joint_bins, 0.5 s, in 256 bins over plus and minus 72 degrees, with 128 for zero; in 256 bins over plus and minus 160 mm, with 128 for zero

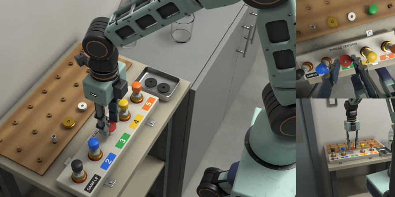R joints -23 15 -12 115 4 50 16, 439 88 88, 1 0 -100, -13 -99 0, 37. Torso joints 309. Camera 115 690 961, 22 -62 -76, -94 -35 1

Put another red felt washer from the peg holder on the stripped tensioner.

129 134 129 131 130 119 126 89 128
